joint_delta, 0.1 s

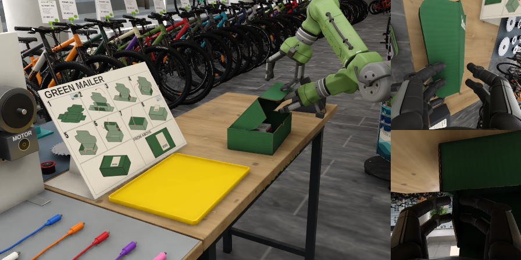R joints -25 -18 -4 128 135 57 110, 505 -106 936, 89 0 -45, 2 100 4, 15, tips 19 -16 131, 18 15 131, -18 16 131, -18 -16 131. L joints -40 -20 73 74 114 129 -14, 484 -33 1039, 50 1 -87, 87 2 50, 40, tips 19 28 147, 18 -28 146, -18 -28 147, -18 28 146. Torso joints 747. Base. Camera 51 1203 1341, 49 -81 -34, -86 -50 -4

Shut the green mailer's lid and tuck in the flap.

R493488501512492505506501t500500500i500500500m500500500r500500500 L501499497503502497502501t500500500i500500500m500499500r500500500 B500500500
